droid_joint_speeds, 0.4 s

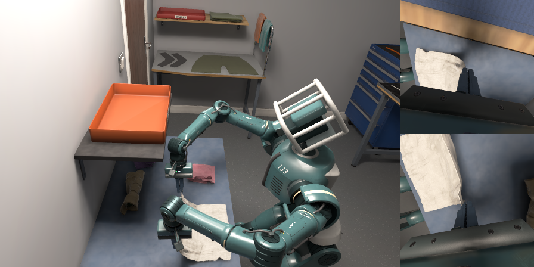R joints 109 12 -108 72 -59 77 -36, 510 -7 127, -8 17 -98, 100 1 -8, 2. L joints 113 44 -114 83 -66 86 -56, 512 263 127, -7 -9 -99, 100 0 -7, 2. Torso joints 253. Base. Camera 492 892 1028, -5 -83 -56, -100 2 6

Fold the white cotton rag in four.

[-0.30, -0.29, -0.03, -0.76, -0.04, 0.11, -0.41, 1.00, -0.31, -0.34, 0.02, -0.65, -0.01, -0.05, -0.30, 1.00, 0.000, 0.000, 0.000, 0.000]
